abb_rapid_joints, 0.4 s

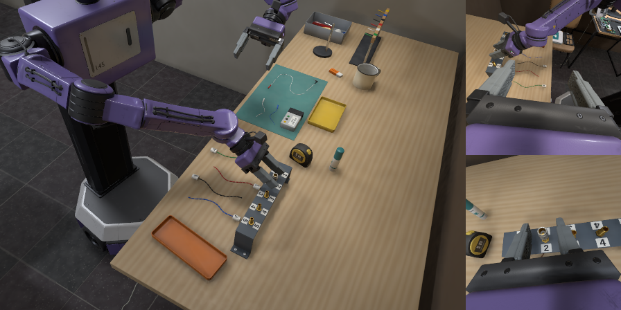R joints 96 3 62 62 37 44 69, 735 39 116, 80 18 -57, 23 -97 0, 44. L joints 148 67 35 103 7 -68 124, 504 208 320, 15 -87 -46, -98 -18 2, 94. Torso joints 717. Camera 992 -562 903, -38 55 -74, 78 62 6
T_ROB_R: MoveAbsJ [95.8,3.4,62.0,62.4,37.3,44.5,68.5], vmax, fine, tool0;
T_ROB_R: g_MoveTo 44.1;
T_ROB_L: MoveAbsJ [147.9,67.2,35.1,103.1,6.7,-67.8,124.1], vmax, fine, tool0;
T_ROB_L: g_MoveTo 94.0;
Set_torso [716.6];

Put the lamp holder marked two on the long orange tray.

T_ROB_R: MoveAbsJ [95.7,3.3,62.0,62.1,37.3,44.3,68.5], vmax, fine, tool0;
T_ROB_R: g_MoveTo 4.1;
